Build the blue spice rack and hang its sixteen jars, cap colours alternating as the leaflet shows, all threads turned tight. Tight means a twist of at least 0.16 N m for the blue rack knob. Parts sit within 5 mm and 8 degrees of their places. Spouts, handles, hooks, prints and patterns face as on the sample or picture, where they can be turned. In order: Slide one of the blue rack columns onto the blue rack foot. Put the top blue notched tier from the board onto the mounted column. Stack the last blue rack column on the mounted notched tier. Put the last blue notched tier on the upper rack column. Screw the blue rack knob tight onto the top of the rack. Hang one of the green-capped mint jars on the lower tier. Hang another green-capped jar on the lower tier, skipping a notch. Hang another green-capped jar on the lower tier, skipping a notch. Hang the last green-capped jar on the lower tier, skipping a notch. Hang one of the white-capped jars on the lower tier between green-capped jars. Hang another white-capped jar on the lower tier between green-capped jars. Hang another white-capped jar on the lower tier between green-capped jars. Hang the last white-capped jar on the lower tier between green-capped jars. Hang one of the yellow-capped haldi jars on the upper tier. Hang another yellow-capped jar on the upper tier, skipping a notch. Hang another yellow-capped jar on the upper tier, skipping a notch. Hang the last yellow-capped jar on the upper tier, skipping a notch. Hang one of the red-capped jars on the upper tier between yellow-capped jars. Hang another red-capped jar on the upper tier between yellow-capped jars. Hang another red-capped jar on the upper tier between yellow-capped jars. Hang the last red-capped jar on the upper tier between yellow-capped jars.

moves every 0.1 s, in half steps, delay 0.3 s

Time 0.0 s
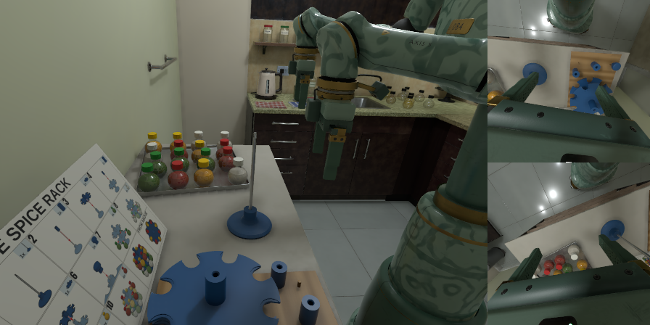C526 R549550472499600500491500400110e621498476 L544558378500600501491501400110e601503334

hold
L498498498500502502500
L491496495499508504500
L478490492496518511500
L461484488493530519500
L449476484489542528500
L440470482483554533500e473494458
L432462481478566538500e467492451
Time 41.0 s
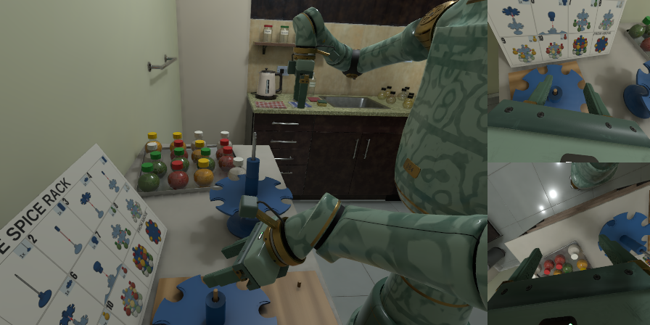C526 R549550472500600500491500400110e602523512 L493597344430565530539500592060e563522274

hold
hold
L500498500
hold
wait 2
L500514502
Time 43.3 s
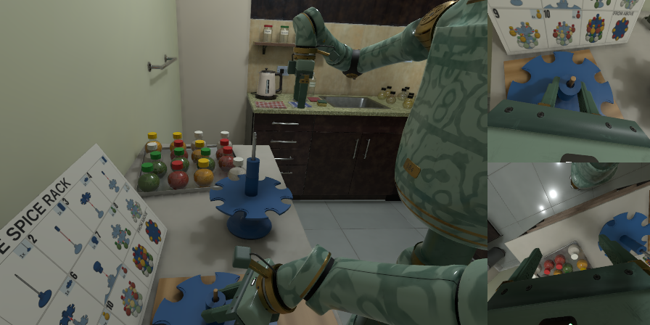C526 R549550472500600500491500400110e602523512 L492614341429564529538500592034e565533280

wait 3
L500484500
L500466500
L500440500
L500420502
L500408502
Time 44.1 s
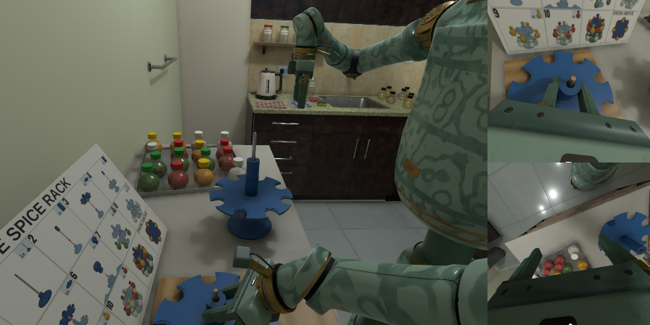C526 R549550472500600500491500400110e602523512 L492612341429564529538501593034e564531278

L500404502e491436473
L500398502502494500500
L501392504502488500500
L503390516500488500500
L505392528500492500500
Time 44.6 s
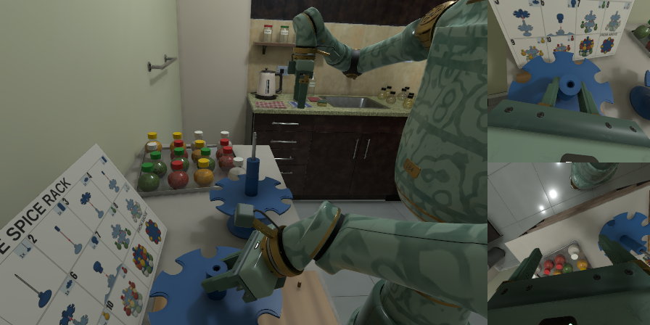C526 R549550472500600500491500400110e602523512 L493591342429564528538501593034e563516271

L510398547500496502500
L515408564
L518420580500502500500
L519434590502504500500
L521444598502506502500
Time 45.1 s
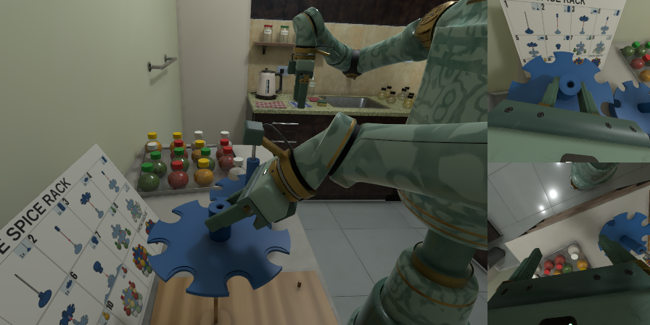C526 R549550472500600500491500400110e602523512 L494566347427565523530500595034e560507271

L523452600500508502500e454476573
L526460603500510500500
L526470605500510500500
L526480607500508500500
L526490607500508500500
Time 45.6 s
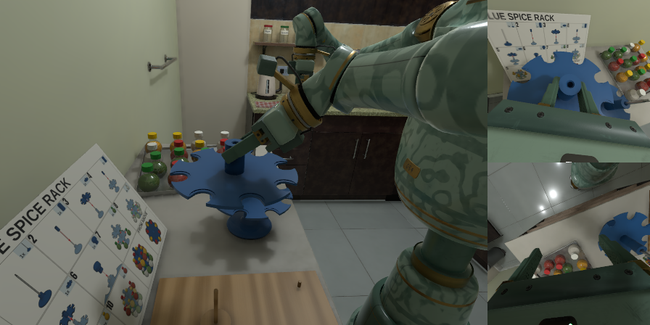C526 R549550472500600500491500400110e602522512 L500548373428564526535500594034e547500290

L526496607502508500500
L526502607502508502500
L525504601502508502500
L524504591500508500500
L518504568500506500500
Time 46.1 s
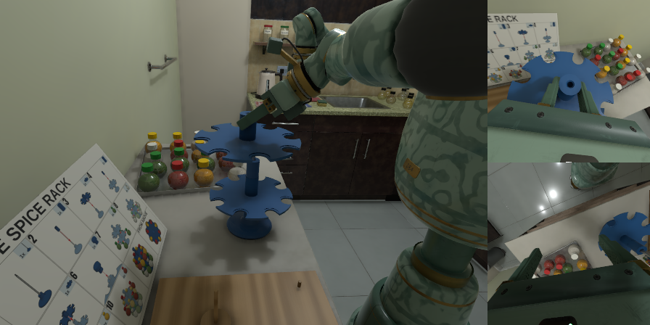C526 R549550472500600500491500400110e602522512 L506545402431565532541500591034e539500315

L513502542
L507500519
L503498504500502500500
hold
L500498498
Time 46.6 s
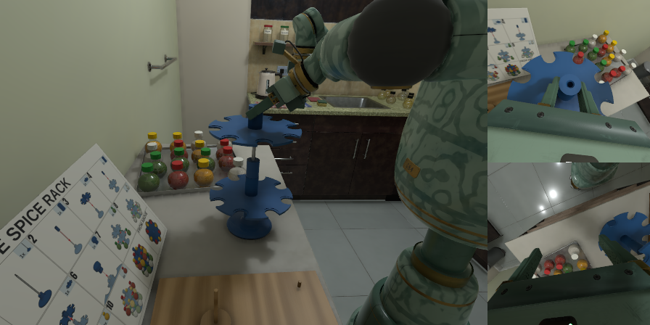C526 R549550472500600500491500400110e602522512 L511547421432564535546500589034e539501330

hold
hold
L502500498
L502504498
L499508496498500502500
L500508498
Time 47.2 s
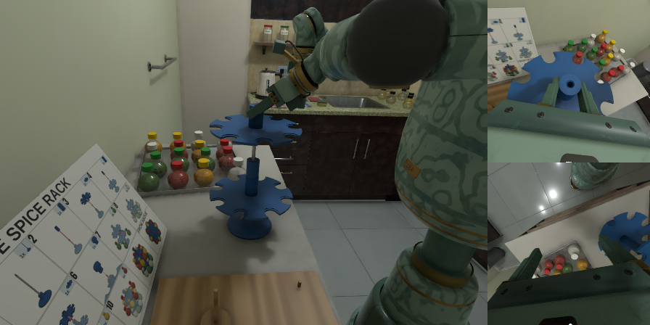C526 R549550472500600500491500400110e602523512 L511547421432564535546500589034e539501330

L502508498
L502508500
L502508500
L502508500
L500506498
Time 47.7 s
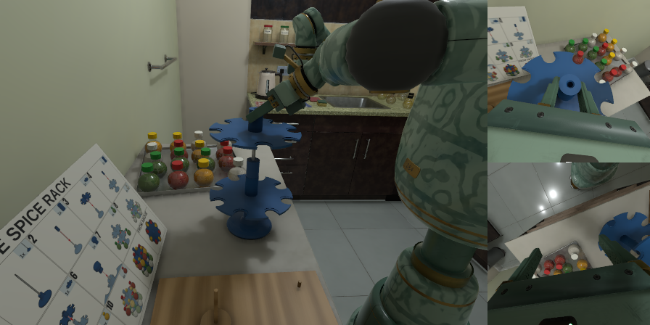C526 R549550472500600500491500400110e602523512 L511549420432564535546501589034e540503330

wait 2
L502498500
hold
L502504500
L502514500
L502530500
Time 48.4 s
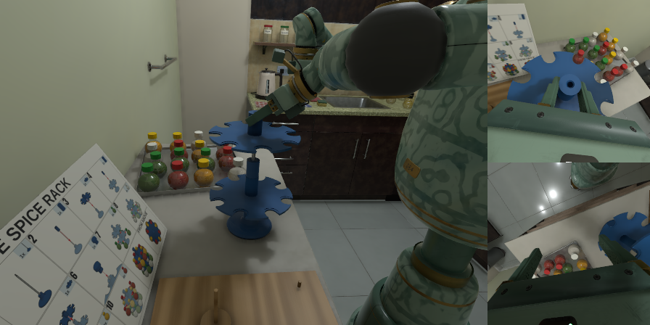C526 R549550472500600500491500400110e602523512 L511551420432564535546501589034e540504330

L502550500
L500558500
L500554500
L500540500
L502526498
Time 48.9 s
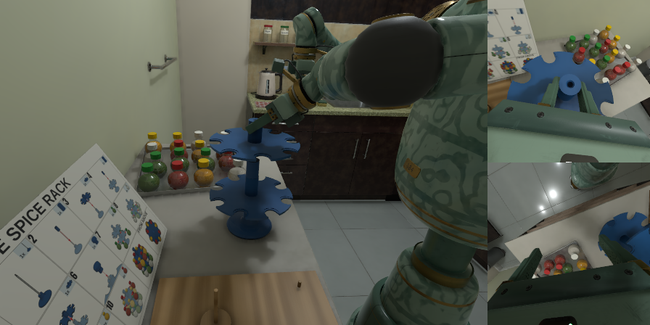C526 R549550472500600500491500400110e602523512 L511559420432564535546501589034e541510331

L500512500
L500504500
hold
hold
L500502500500500500526
